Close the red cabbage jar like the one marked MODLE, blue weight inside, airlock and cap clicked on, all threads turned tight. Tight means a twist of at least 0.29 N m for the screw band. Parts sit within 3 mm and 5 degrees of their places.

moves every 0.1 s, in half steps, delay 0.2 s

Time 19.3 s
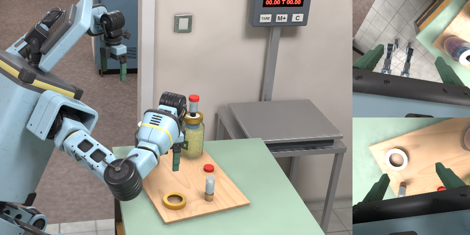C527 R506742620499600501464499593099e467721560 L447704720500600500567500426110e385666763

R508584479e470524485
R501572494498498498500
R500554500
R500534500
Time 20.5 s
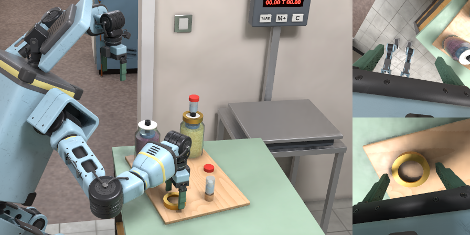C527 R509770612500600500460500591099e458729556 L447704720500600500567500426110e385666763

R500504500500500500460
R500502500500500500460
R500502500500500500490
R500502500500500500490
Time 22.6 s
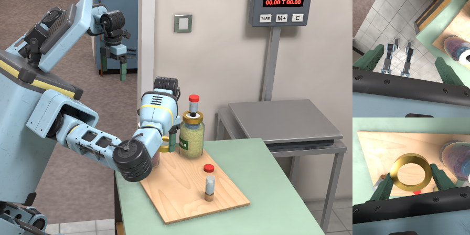C527 R497730640500600500434500575077e478702571 L447704720500600500567500426110e385666763

R456460604502438500500
R461472594502450500500
R467490579502462500500
R481514546502478500500
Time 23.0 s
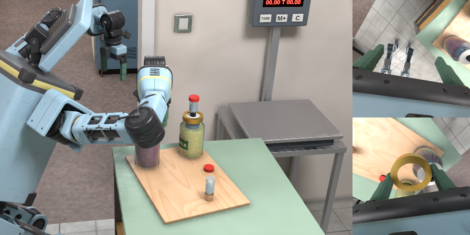C527 R485721665500600500405500532077e486680592 L447704720500600500567500426110e385666763

R494532517e511512513
R500524502
R502508500
hold
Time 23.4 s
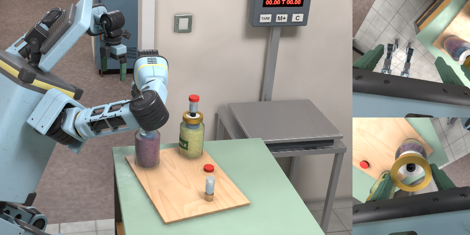C527 R482723674500600500402500519077e487679597 L447704720500600500567500426110e385666763

R500500500
hold
R500506500
R500510500
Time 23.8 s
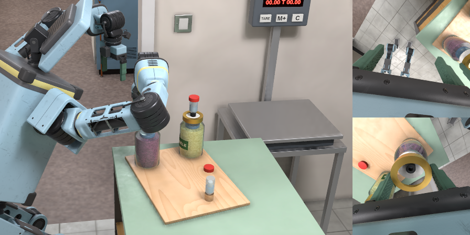C527 R482724674500600500402500519077e488680597 L447704720500600500567500426110e385666763

R500510498
R500510498
R500512500
R500512500
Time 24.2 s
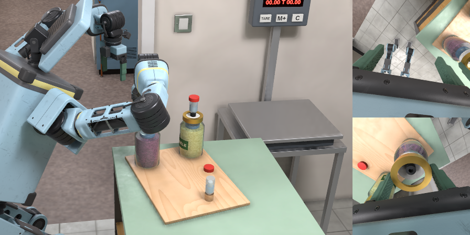C527 R482726674500600500402500519077e488680597 L447704720500600500567500426110e385666763

R500512500
R500512500
R500510500
R500510500
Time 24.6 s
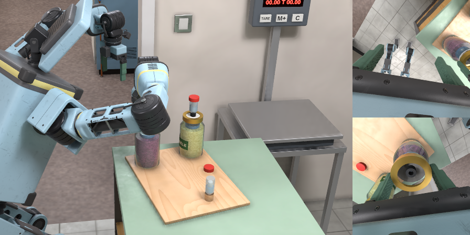C527 R482729674500600501402500519077e488682597 L447704720500600500567500426110e385666763

R500512500
R500512500
R500510500
R500510500
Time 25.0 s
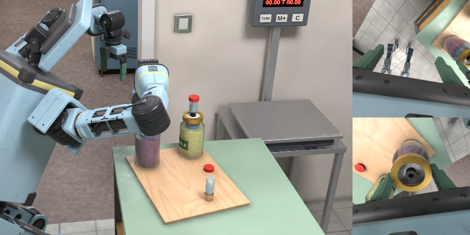C527 R482731674500600500402500519077e488682597 L447704720500600500567500426110e385666763

R500508500
R500504500
R500500500
hold
